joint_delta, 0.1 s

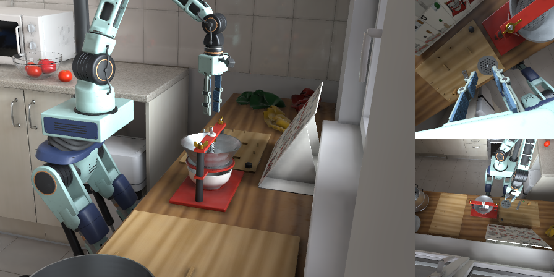R joints -68 21 -63 117 22 55 13, 419 94 198, 1 0 -100, -34 -94 0, 43. Torso joints 345. Base. Camera 794 -1444 663, -23 91 -34, 97 26 3

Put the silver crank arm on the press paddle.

R474541545517555457528500 B500500500
